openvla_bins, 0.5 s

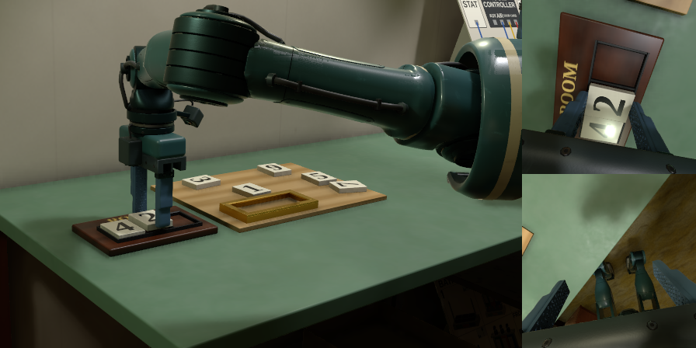R 475 -193 1174, -5 96 27, 100 5 0, 110. L -160 55 1078, -5 96 26, 62 23 -75, 55. Base. Camera 385, 5 -96 -27

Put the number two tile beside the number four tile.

128 128 128 128 128 128 255 128 132 129 128 128 128 101 128 128 128
